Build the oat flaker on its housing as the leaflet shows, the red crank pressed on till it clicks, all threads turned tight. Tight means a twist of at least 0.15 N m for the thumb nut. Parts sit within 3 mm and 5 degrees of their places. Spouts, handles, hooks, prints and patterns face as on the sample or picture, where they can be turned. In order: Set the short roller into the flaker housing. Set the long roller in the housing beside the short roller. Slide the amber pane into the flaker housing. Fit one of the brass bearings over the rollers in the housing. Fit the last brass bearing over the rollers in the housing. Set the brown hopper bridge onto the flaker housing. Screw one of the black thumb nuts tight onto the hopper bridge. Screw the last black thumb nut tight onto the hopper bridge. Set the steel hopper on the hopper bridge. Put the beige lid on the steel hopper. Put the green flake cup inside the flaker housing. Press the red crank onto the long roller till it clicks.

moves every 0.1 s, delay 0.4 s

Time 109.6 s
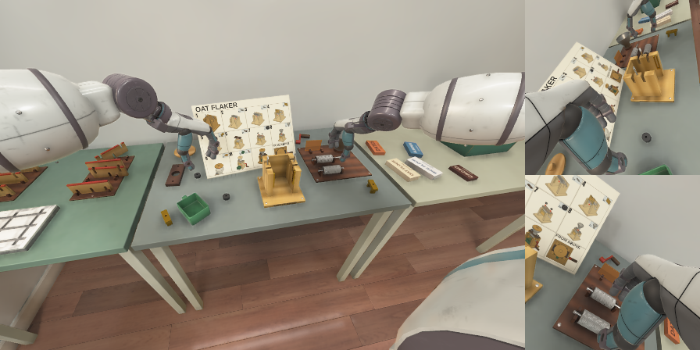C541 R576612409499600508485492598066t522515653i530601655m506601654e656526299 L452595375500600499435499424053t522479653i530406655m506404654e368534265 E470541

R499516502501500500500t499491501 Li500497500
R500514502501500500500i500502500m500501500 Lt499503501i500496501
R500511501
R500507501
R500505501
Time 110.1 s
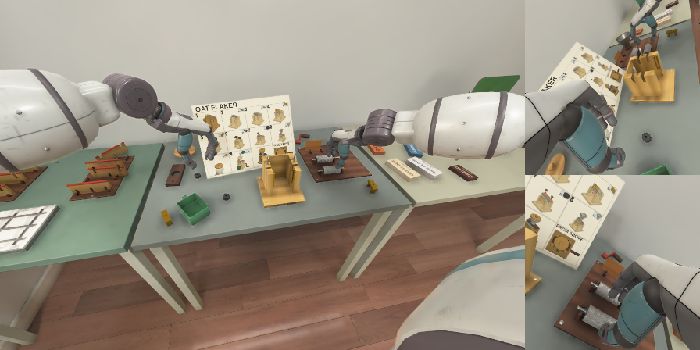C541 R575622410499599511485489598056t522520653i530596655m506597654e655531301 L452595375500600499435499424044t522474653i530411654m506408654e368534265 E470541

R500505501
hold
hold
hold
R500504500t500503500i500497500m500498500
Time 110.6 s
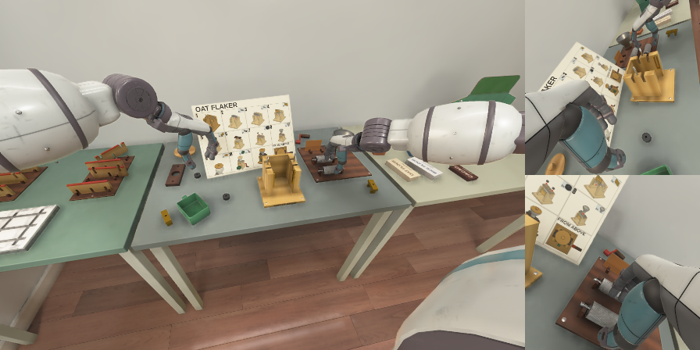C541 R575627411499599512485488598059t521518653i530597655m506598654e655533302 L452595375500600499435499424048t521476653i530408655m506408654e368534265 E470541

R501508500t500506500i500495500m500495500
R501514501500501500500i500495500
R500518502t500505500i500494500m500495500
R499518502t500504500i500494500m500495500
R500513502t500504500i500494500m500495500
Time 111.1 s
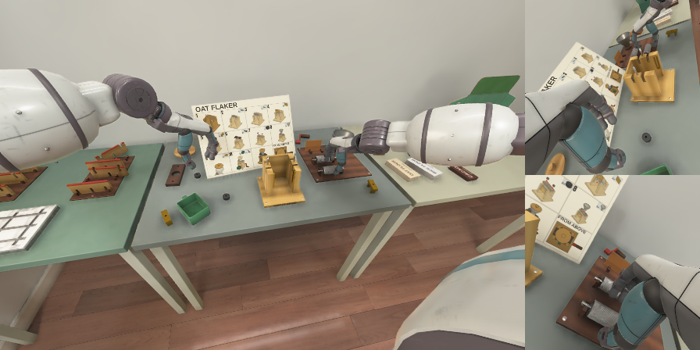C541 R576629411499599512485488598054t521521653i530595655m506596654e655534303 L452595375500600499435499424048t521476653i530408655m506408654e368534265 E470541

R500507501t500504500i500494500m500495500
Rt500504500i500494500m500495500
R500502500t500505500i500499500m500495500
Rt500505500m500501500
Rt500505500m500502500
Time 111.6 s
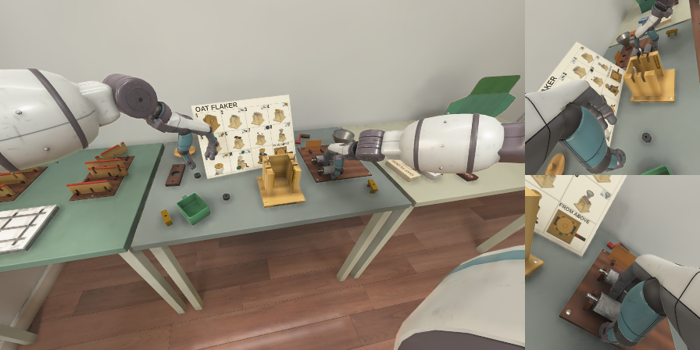C541 R576636412499599512486488598039t521527653i530586655m506588654e654538304 L452595375500600499435499424048t521476653i530408655m506408654e368534265 E470541

Rt500506500
Rt500506500
Rt500506500
R500501501501500500500t500504499i500496499m500498500
R500497501t501510497i500491498m500496499
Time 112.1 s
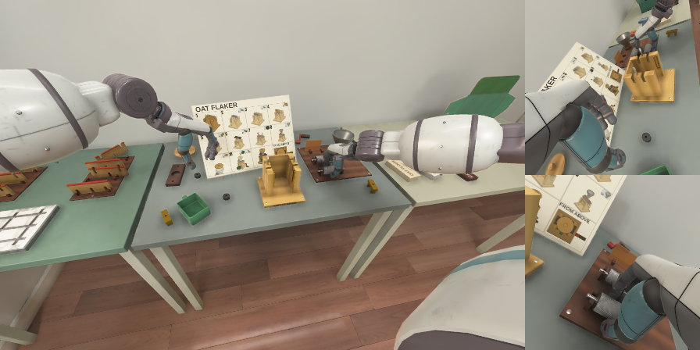C541 R576636412499599512486488598032t521533654i530585655m506587655e654538305 L452595375500600499435499424048t521476653i530408655m506408654e368534265 E470541

R499491500t502517494i500487496m500494498
R495480499502500500500t502519494i500486496
R490470497504500501500m500494499
R480462493508500501500m500495499
R471460488511500502500m500495498
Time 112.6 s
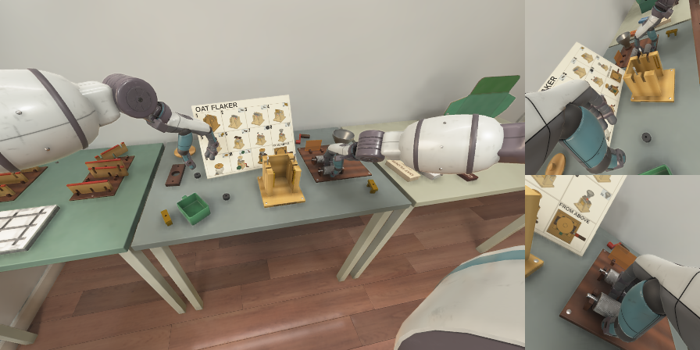C541 R575635411499599512486488598028t522536653i530584655m506585654e654537304 L452595375500600499435499424048t521476653i530408655m506408654e368534264 E470541

R465460486513500502500
R463460487514500502500
R462460487514499502500
R462462486514499502500
R462462485514499503500
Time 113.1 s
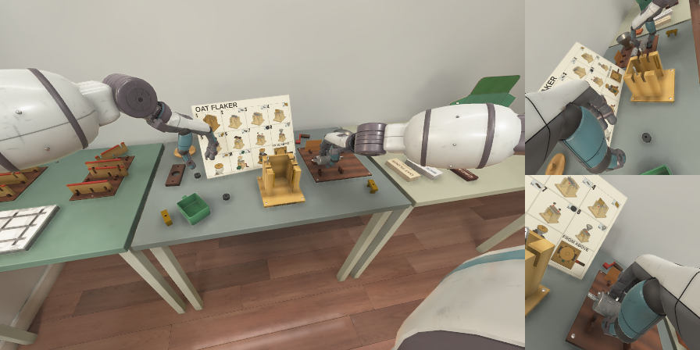C541 R564617408497596527487473595028t521536653i530583654m506585654e655533302 L452595375500600499435499424048t521476653i530408655m506408654e368534265 E470541

R462462486514500503500
R462461487514500502500
R462464486514500502500
R463469487514500503500
R466479488514499503500
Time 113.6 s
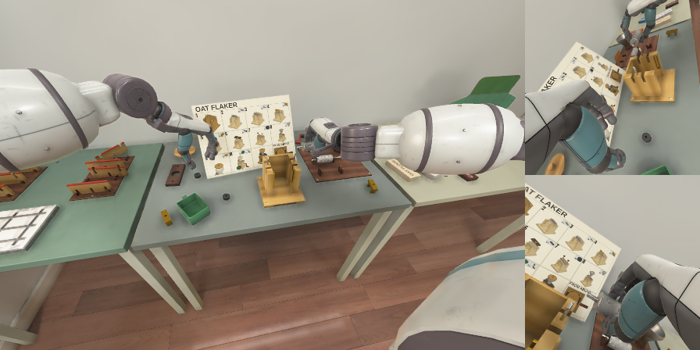C541 R543597402493586551487448585028t522536653i530583654m506585654e653539305 L452595375500600499435499424048t521476653i530408655m506408654e368534265 E470541

R470501489514499502500e482536517
R475522491514500502500e481540515
R480536493513500502500e483541510
R486541495510500502500e486538504
R492537496506500501500e490528501
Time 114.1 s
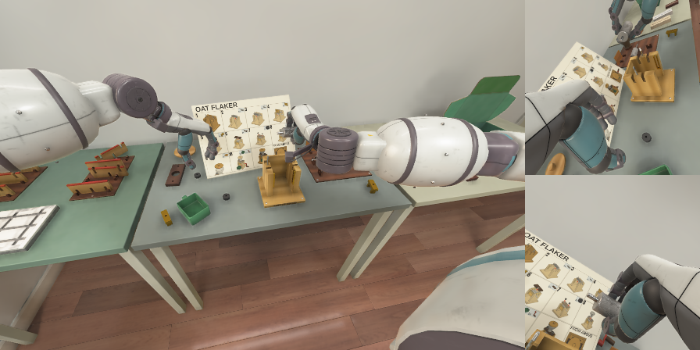C541 R524584397490570571489428569028t522536653i530583654m506585654e646556315 L452595375500600499435499424048t521476653i530408655m506408654e368534265 E470541

R497529497503500500500e494518500
R499518499
R500510500
R500504499
R500501499
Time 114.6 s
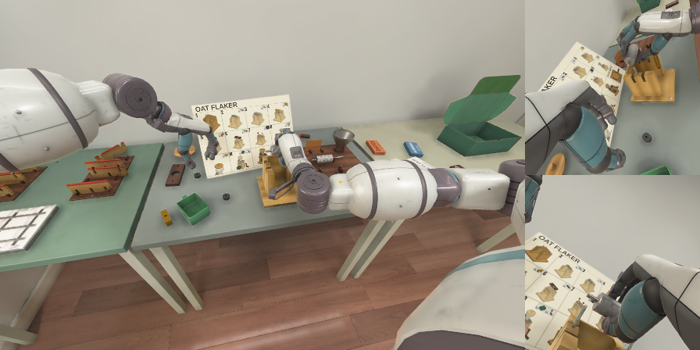C541 R517603395488558581491418557028t522535653i530582654m506584654e639573317 L452595375500600499435499424048t521476653i530408655m506408654e368534264 E470541

R500499499
hold
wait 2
R499500500501501500500
R498502501501503499500
R498506501500504498500
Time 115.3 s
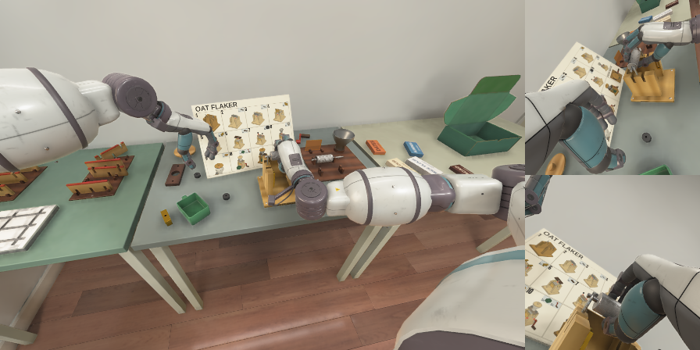C541 R517606395489558581490418557028t522535653i530582654m506584654e638575317 L452595375500600499435499424048t521476653i530408655m506408654e368534264 E470541

R499510501500504497500
R499513500
R500514500
R500510500
R500507499
hold
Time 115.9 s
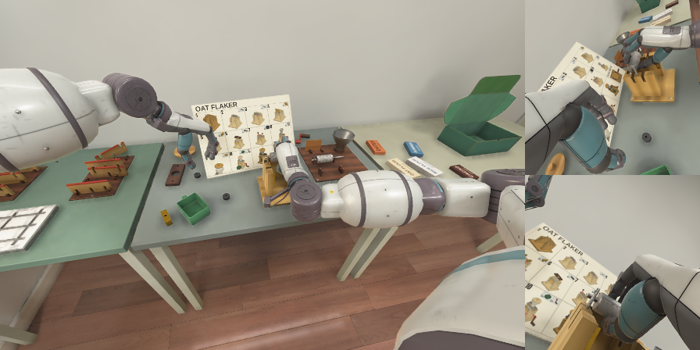C541 R517610396494557582491418557028t522535653i530582654m506584654e635581318 L452595375500600499435499424048t521476653i530408655m506408654e368534264 E470541

hold
hold
hold
hold
hold
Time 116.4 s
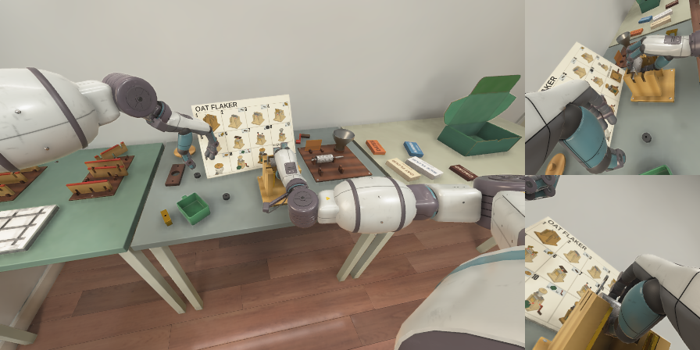C541 R517614396494557582491418557028t521535653i530582654m506584654e634582318 L452595375500600499435499424048t521476653i530408655m506408654e368534264 E470541

hold
hold
R500502499
R500507499
R500509499
R500507499
R500503499
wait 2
R500500499t501515496i499491498m500497499
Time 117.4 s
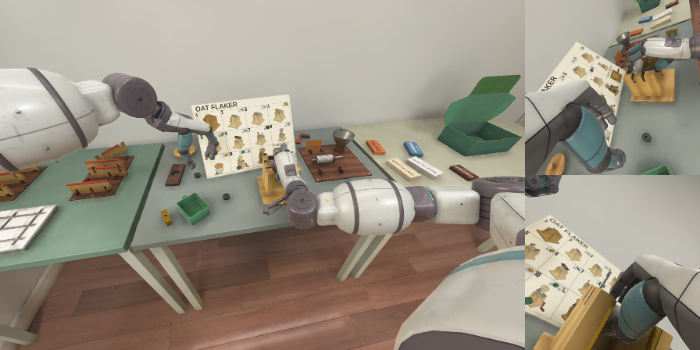C541 R517617396494557582491418557028t521535653i530582654m506584654e634584317 L452595375500600499435499424048t521476653i530408655m506408654e368534264 E470541

Rt500505499i500497500m500499500
Rt500499500i500501500m500501500
hold
Ri500501500m500501500
Rt500501500i500501500m500502500
Rt500499500i500503500m500504500
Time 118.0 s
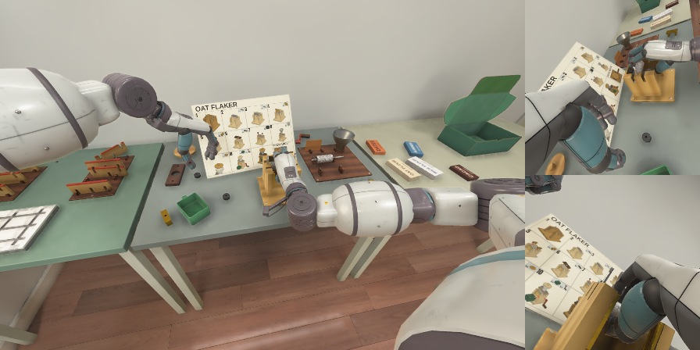C541 R517618396494557582491418557029t521534653i530583655m506585654e634584317 L452595375500600499435499424048t521476653i530408655m506408654e368534264 E470541

Rt500498500i500504500m500503500
Rt500498499i500502500m500501500
Rm500498500
hold
R500498498
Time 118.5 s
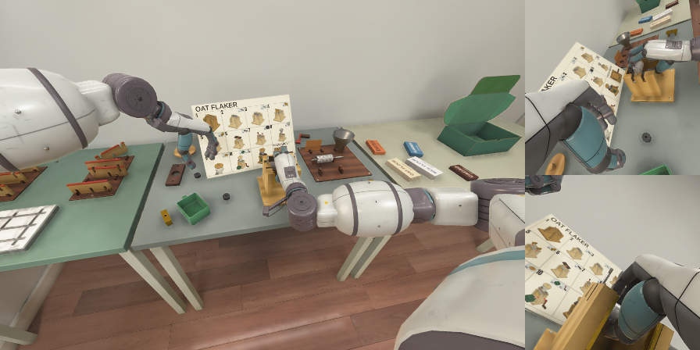C541 R517618396494557582491418557035t521531654i530586654m506588654e634584317 L452595375500600499435499424048t521476653i530408655m506408654e368534265 E470541

R501496495
R501491491t500498500m500501500e502493501
R501486487i500501500
R501481487
R501480488
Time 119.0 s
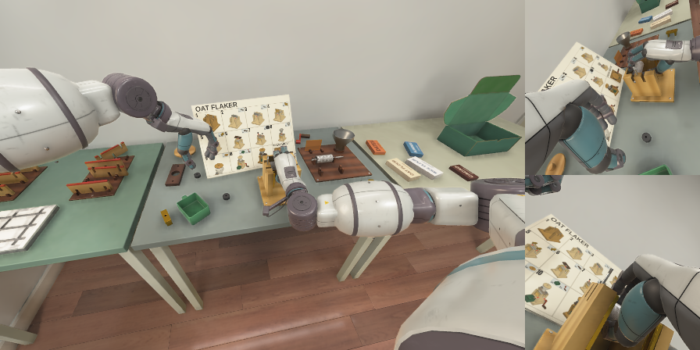C541 R517618395495557582491418557036t521530653i530587654m506587654e634584317 L452595375500600499435499424048t521476653i530408655m506408654e368534265 E470541

R501482492
R500488496
R500494499
hold
hold
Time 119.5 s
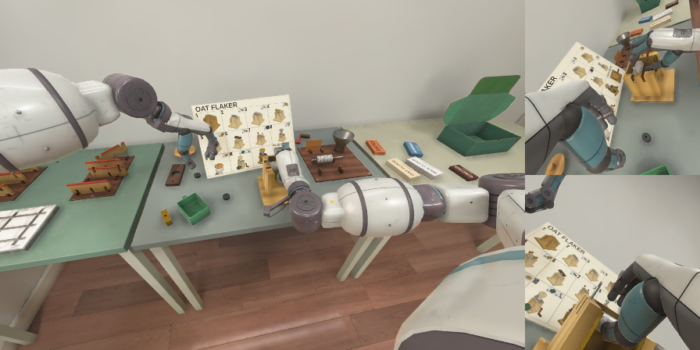C541 R517609389494557582491418557039t521528653i530588654m506588654e636580317 L452595375500600499435499424048t521476653i530408655m506408654e368534265 E470541

hold
hold
hold
R500501500
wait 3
R502492502498500500500t500496500i500504500m500505500
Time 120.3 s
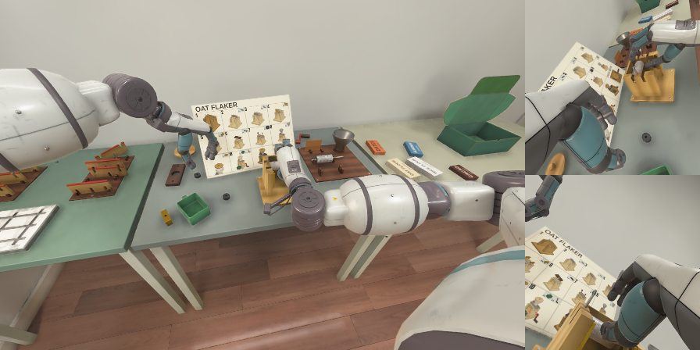C541 R517607389495557582491418557039t521528653i530588654m506588654e636579317 L452595375500600499435499424048t521476653i530408655m506408654e368534265 E470541

R505483505496500500500t500492500i500508500m500508500
R509469509492500499500t500491500i500509500m500509500
R513460512488499499500
R519461517486499499500
R525470521485499499500
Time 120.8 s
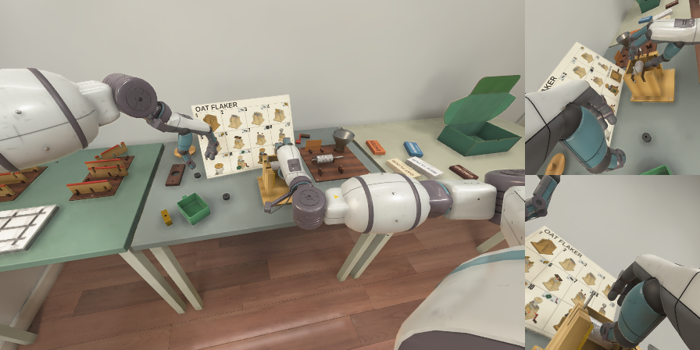C541 R518604390495560580491420559047t521524653i530592654m506592654e638576317 L452595375500600499435499424048t521476653i530408655m506408654e368534265 E470541

R532484527485499499500
R538497532485499499500
R541507535485500498500
R542510536485500498500
R542510536485499499500
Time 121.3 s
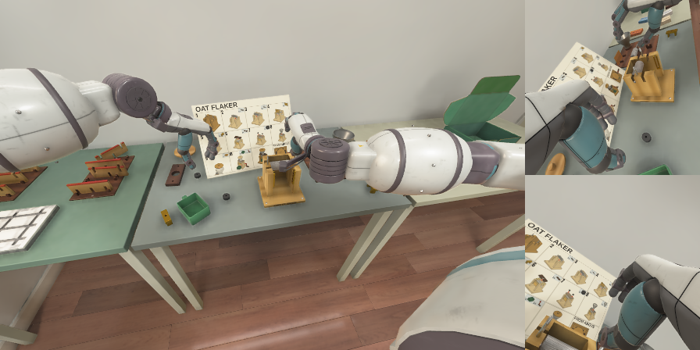C541 R530588399495577563489437577059t521518653i530598654m506598654e647553314 L452595375500600499435499424048t521476653i530408655m506408654e368534265 E470541

R543510536485499499500
R542512536485499499500
R539516534485500498500
R532526529485500498500
R525535523486500498500
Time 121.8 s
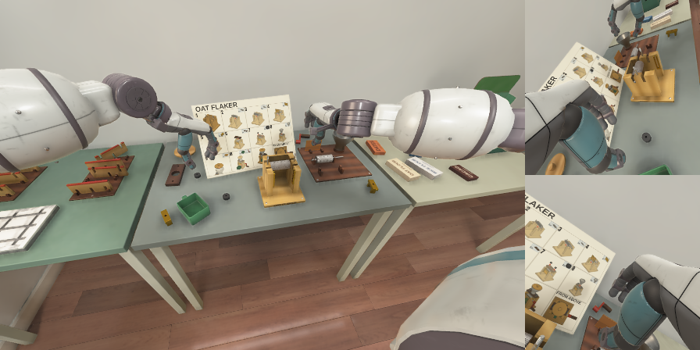C541 R553593416497592539487461591059t521518653i530598654m506598654e653539306 L452595375500600499435499424048t521476653i530408655m506408654e368534265 E470541

R519544518486499498500
R514548514487499498500e487523516
R510546510489500498500e488522513
R507537508493500499500
R504528503496500499500
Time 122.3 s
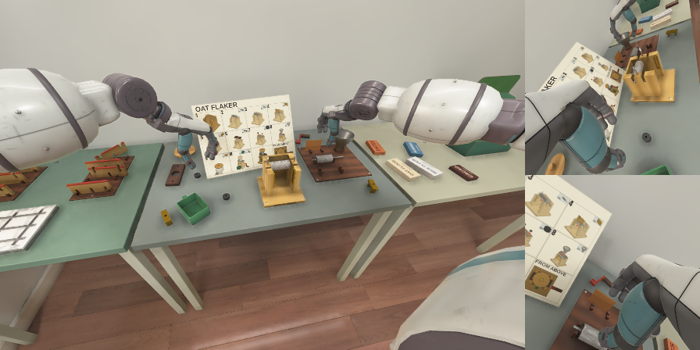C541 R569609429499599513485487598059t521518653i530598654m506598654e650547311 L452595375500600499435499424048t521476653i530408655m506408654e368534265 E470541

R501516501
R499507499
R500502499
hold
hold
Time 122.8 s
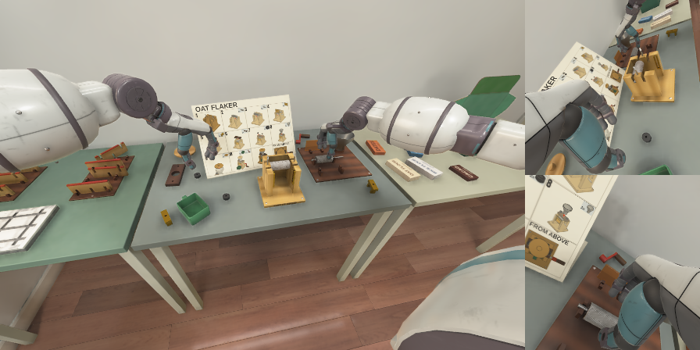C541 R572627432500600500485500599059t521518653i530598654m506598654e645555315 L452595375500600499435499424048t521476653i530408655m506408654e368534265 E470541

R500504501t500502500i500499500m500499500
R500508501t500506500i500495500m500496500
R500514500
R501517500i500495500m500496500
R501517500t500503500i500495500m500496500
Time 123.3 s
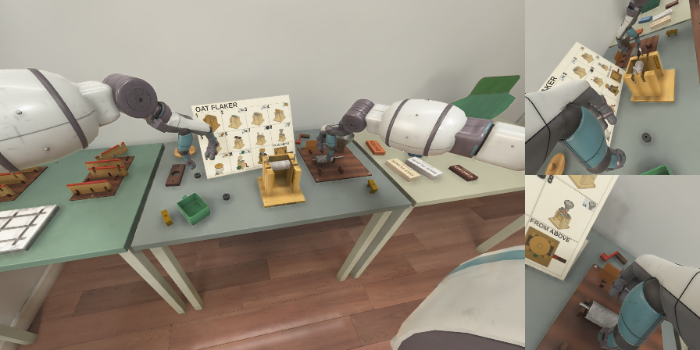C541 R572628432501600501485499599058t521519653i530597654m506598654e645555315 L452595375500600499435499424048t521476653i530408655m506408654e368534265 E470541

R500513500i500495500m500496500
R500507500t500503500i500496500m500496500
Rt500503500i500496500m500496500
Ri500496500m500496500
R499500500t500503500i500496500m500496500
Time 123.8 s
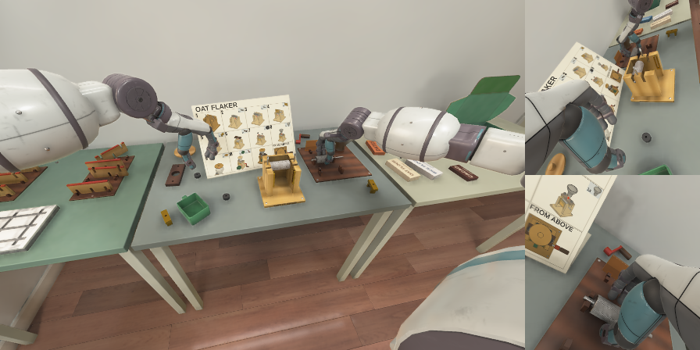C541 R573635432501600501485500599044t521525653i530589654m506591654e644558316 L452595375500600499435499424048t521476653i530408655m506408654e368534265 E470541

Rt500503500i500496500m500496500
Rt500503500i500496500m500496500
Rt500503500i500496500m500496500
Rt500503501i500501500m500496501
Rt500502500i500498499m500501500
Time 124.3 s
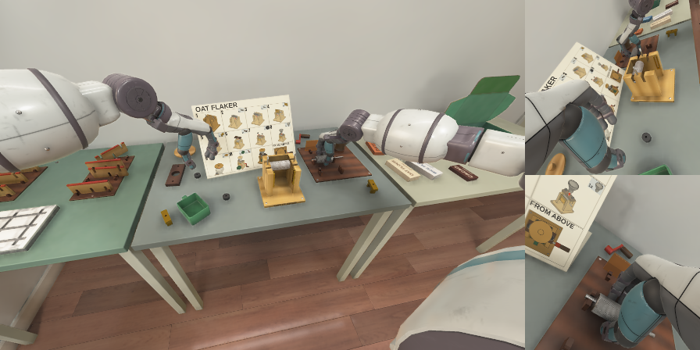C541 R573636432501600501485499599034t521529653i530583654m506585654e644558316 L452595375500600499435499424048t521476653i530408655m506408654e368534265 E470541

Rt501509498i500493498m500499499
Rt501515496i499488497m500496498
Rt501517496i499488497m500494498
Rt501518496i499487497m500493498
Ri500487497
hold
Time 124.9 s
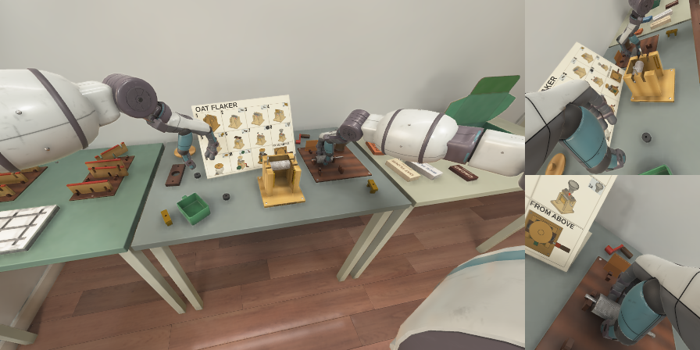C541 R573636432501600501485499599029t522532653i530581654m506582654e644558316 L452595375500600499435499424048t521476653i530408655m506408654e368534265 E470541

R500499500
R500495500
R500489499
R499477499502500500500
R498466497504500501500
R497454494507500501500
R495448492510500502500
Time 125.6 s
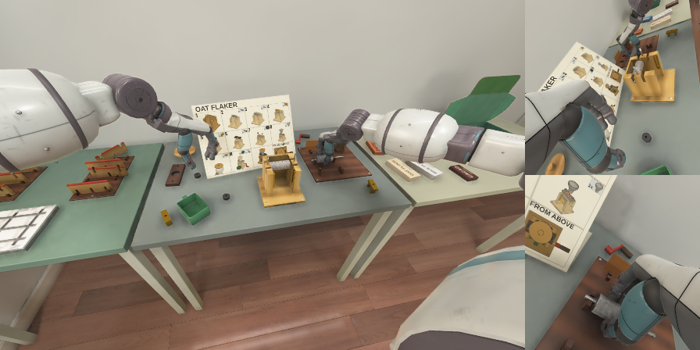C541 R572635432501600501485500599028t521532653i530580655m505581654e644558315 L452595375500600499435499424048t521476653i530408655m506408654e368534264 E470541

R493445491513500502500
R492445489514500503500
R491446489514500503500
R489449488514499503500
R483460482514499503500
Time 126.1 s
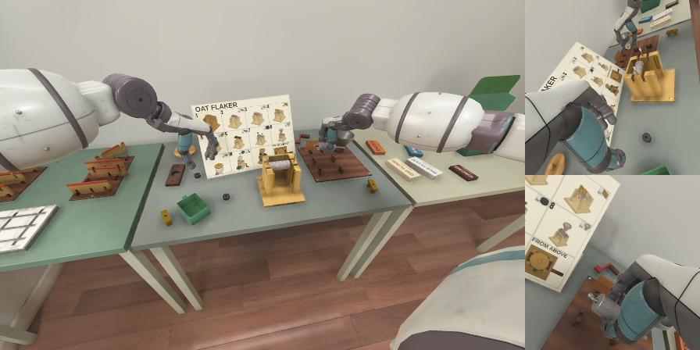C541 R570612430498599516485484598028t521532653i530580655m505581654e650546310 L452595375500600499435499424048t521476653i530408655m506408654e368534265 E470541

R476472476514500502500e506490490
R468488470514500502500
R460497466515500503500
R457505462514500503500
R457503462514500503500
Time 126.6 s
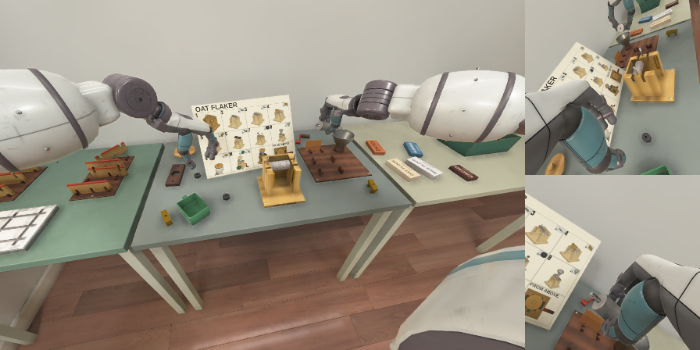C541 R562589423494591541486459590028t521532653i530579655m505581654e655533302 L452595375500600499435499424048t521476653i530408655m506408654e368534265 E470541

R457503462515500502500
R457505462515500502500
R458508463514499502500
R461513465513500502500
R467519471512500502500
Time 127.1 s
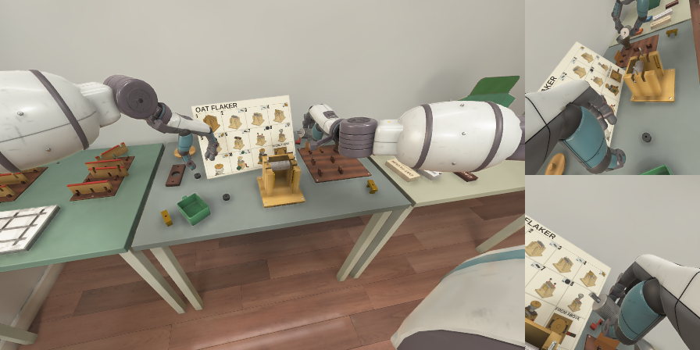C541 R539590405491577564488436576028t521531653i530579655m505580654e652542307 L452596375500600499435499424048t521476653i530408655m506408654e368534265 E470541

R475524478510500502500
R485527487506500501500
R493525494503500500500
R498519498t504520495i499489497m501495499
R500514500
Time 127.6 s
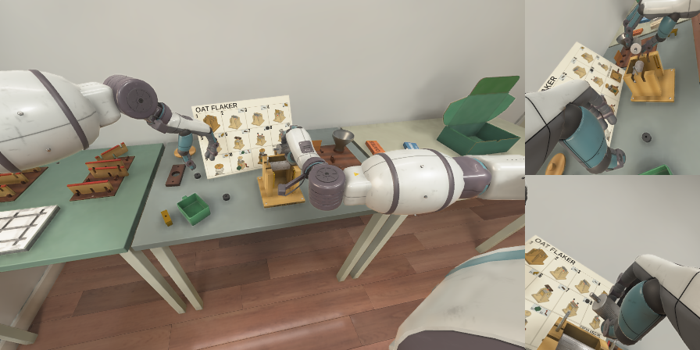C541 R520598389487559579490420559028t521531653i530579655m505580654e642565316 L452596375500600499435499424048t521476653i530408655m506408654e368534265 E470541

Rt510518496i499490497m500489497
hold
Rt503520495m500495498
hold
hold
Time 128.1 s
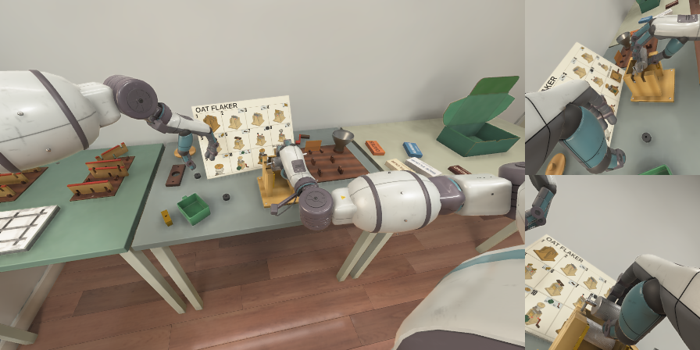C541 R518607388488557581490418556028t522531654i529579655m506581654e640573316 L452596375500600499435499424048t521476653i530408655m506408654e368534265 E470541

Rt500520495m500497499
R500500499500502499500
R500500499501505496500
R499502498501507494500
R498506498501508494500
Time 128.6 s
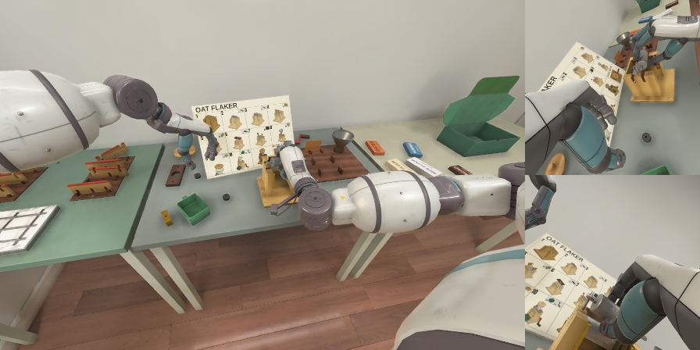C541 R518606388487557581490418557028t523531654i529579655m506580654e640572316 L452596375500600499435499424048t521476653i530408655m506408654e368534265 E470541

R499510499501506495500
R500513500
R500512500t500520494m500496498
R500509499
R500506499
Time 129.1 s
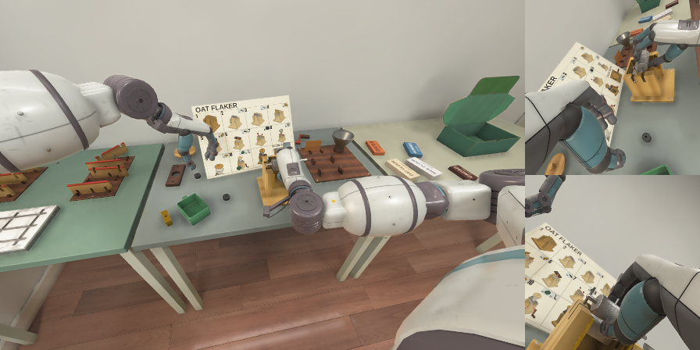C541 R518609388501557582489418556028t523531654i529579655m506580654e634581319 L452596375500600499435499424048t521476653i530408655m506408654e368534265 E470541

hold
hold
hold
hold
hold
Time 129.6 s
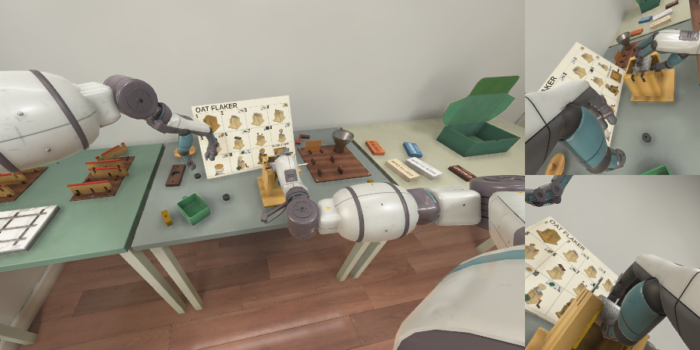C541 R518614387502557582489418556028t522531653i529579655m506580654e633583318 L452596375500600499435499424048t521476653i530408655m506408654e368534265 E470541

R500503500
R500508500e499502502
R500510500e498503502
R500507500e499503500
R500502500e499501499
Re499500500
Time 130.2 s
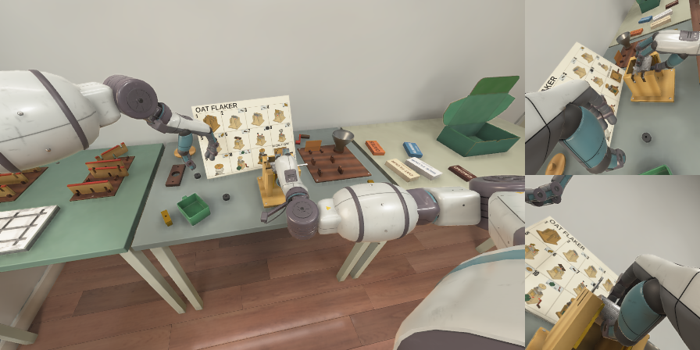C541 R518615387502557582489418556028t522531653i529579655m506580654e633584319 L452596375500600499435499424048t521476653i530408655m506408654e368534265 E470541

R500500500t500520495
hold
R500501500t500515497i500492498m500497500
Rt500505499i500497499m500499500
Rt500499500i500501500m500500499
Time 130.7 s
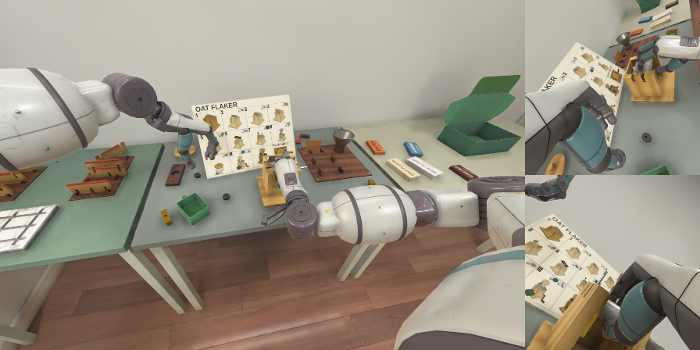C541 R518617387502556583489418556028t522531653i529579655m506580654e633584318 L452595375500600499435499424048t521476653i530408655m506408654e368534265 E470541

R500500501m500501500
Ri500501500m500502500
Rt500500499i500501500m500502500
Rt500498500i500503500m500504500
Rt500497500i500507500m500505500
Ri500508500m500505501
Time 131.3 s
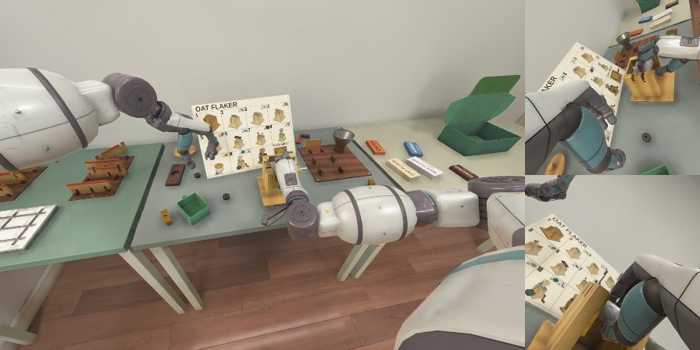C541 R518617387502556583489418556032t522528653i529580655m506581654e633584318 L452595375500600499435499424048t521476653i530408655m506408654e368534265 E470541

Rt500499500i500505500
R500500499t500501500
R500498497t500502500
R500496495t500502500i501500500
R500491491
